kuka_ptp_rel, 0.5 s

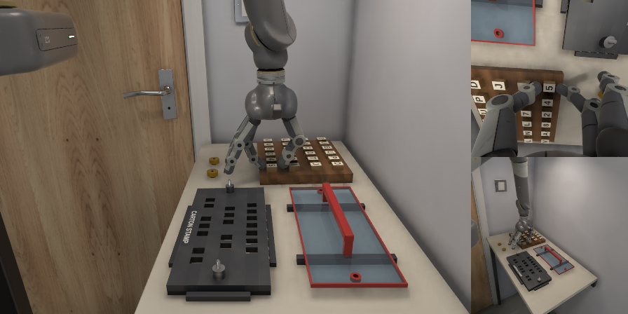R joints -7 53 11 109 -32 23 -137, 537 141 52, 1 0 -100, -98 18 -1, 27, tips 0 -27 176, 30 98 175, 0 23 178, -30 98 175. Torso joints 949. Camera 347 -590 354, 13 92 -36, 99 -16 -4

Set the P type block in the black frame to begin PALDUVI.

PTP_REL {A1 3.04, A2 2.79, A3 3.38, A4 -15.33, A5 0.14, A6 15.10, A7 -11.60}
GRIP(28.9)
SET_thumb({thumb_x 0.0, thumb_y 0.9, thumb_z -0.4})
SET_index({index_x 0.0, index_y 25.1, index_z -17.8})
SET_middle({middle_x 0.0, middle_y -0.7, middle_z -0.4})
SET_ring({ring_x 0.0, ring_y 25.1, ring_z -17.8})
SET_torso({t1 0.8})
